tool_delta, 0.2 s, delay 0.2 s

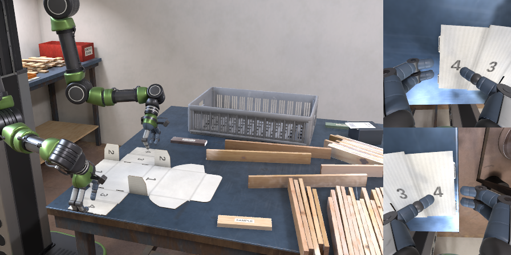R -345 698 1179, 2 100 7, -30 7 -95, 45, tips 0 -31 130, 12 30 131, -12 31 131. L -187 699 1677, -2 100 -6, -30 -7 -95, 44, tips 0 31 130, 12 -30 131, -12 -30 131. Base. Camera 717, 0 34 94, 100 1 0

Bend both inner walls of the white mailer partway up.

R501492519498500500501t500500500i500500500m500500500 L500508519501500500501t500500500i500500500m500500500 B500500500
